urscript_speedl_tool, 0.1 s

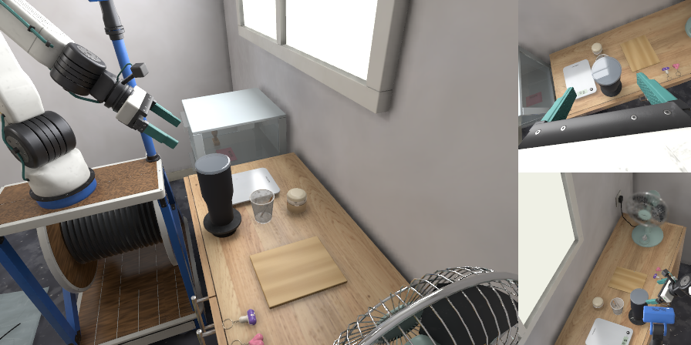R -223 306 653, 69 72 11, 17 -1 -99, 110. Camera 639, -3 56 83, 100 6 0

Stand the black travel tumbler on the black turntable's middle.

halt
